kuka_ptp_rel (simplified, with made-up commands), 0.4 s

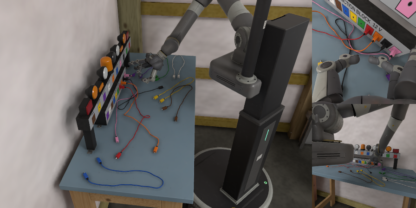R joints 24 61 45 120 -47 -10 54, 536 317 924, 21 70 -69, 98 -14 16, 22, tips 0 -24 158, 30 125 157, 0 22 160, -30 123 159. Torso joints 865. Base. Camera -620 1119 1778, 63 -50 -60, -62 -78 0

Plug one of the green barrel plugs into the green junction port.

PTP_REL {A1 14.43, A2 17.33, A3 16.79, A4 -7.36, A5 -13.72, A6 32.84, A7 -26.18}
GRIP(22.0)
SET_torso({t1 0.8})
